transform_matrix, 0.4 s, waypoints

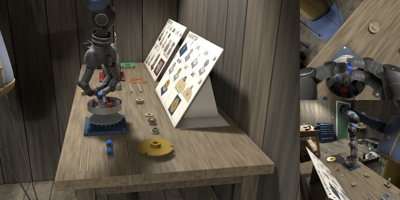R 561 -37 111, -14 17 -97, 65 76 4, 7, tips 0 -17 160, 15 10 159, -15 14 160. Base. Camera 827 -1050 456, -9 94 -34, 100 9 0
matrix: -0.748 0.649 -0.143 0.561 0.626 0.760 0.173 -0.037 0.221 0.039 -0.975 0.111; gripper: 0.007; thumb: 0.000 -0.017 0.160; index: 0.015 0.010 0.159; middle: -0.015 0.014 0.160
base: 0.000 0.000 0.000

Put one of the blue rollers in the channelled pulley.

matrix: -0.772 0.620 -0.138 0.560 0.598 0.783 0.173 -0.035 0.215 0.052 -0.975 0.101; gripper: 0.000; thumb: 0.000 -0.015 0.159; index: 0.015 0.009 0.159; middle: -0.015 0.011 0.158
